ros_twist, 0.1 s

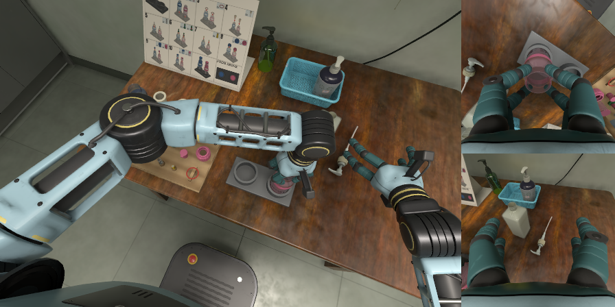R 548 -291 221, 86 19 -47, 21 -98 0, 112, tips 19 -66 131, 19 66 131, -19 66 131, -19 -66 131. L 453 -112 140, 3 -1 -100, -49 87 -2, 18, tips 19 17 130, 19 -17 130, -19 -17 130, -19 18 130. Base. Camera 211 -41 711, 39 14 -91, 36 -93 1

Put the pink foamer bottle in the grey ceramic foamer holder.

right_twist: {linear: {x: 0.000, y: 0.000, z: 0.000}, angular: {x: 0.00, y: 0.00, z: 0.00}}
right_gripper: {position: 0.112}
right_thumb: {thumb_x: 0.000, thumb_y: 0.000, thumb_z: 0.000}
right_index: {index_x: 0.000, index_y: 0.000, index_z: 0.000}
right_middle: {middle_x: 0.000, middle_y: 0.000, middle_z: 0.000}
right_ring: {ring_x: 0.000, ring_y: 0.000, ring_z: 0.000}
left_twist: {linear: {x: -0.005, y: -0.007, z: -0.025}, angular: {x: 0.00, y: 0.00, z: 0.00}}
left_gripper: {position: 0.003}
left_thumb: {thumb_x: 0.000, thumb_y: 0.000, thumb_z: 0.000}
left_index: {index_x: 0.000, index_y: 0.000, index_z: 0.000}
left_middle: {middle_x: 0.000, middle_y: 0.000, middle_z: 0.000}
left_ring: {ring_x: 0.000, ring_y: 0.000, ring_z: 0.000}
cmd_vel: {linear: {x: 0.000, y: 0.000}, angular: {z: 0.00}}
